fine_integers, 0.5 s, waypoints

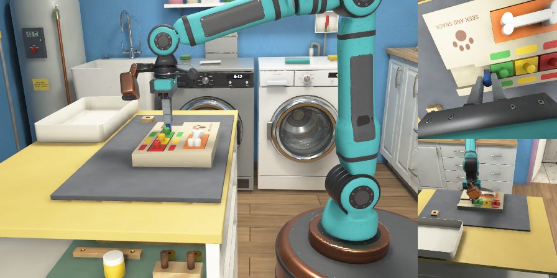R 633 93 84, 0 0 -100, 2 100 0, 18. Camera 434 1238 385, 7 -95 -30, -100 -6 -3
63268,9257,8405,-249,-31395,43,1834

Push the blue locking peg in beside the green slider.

63247,9128,8264,-253,-31416,36,17
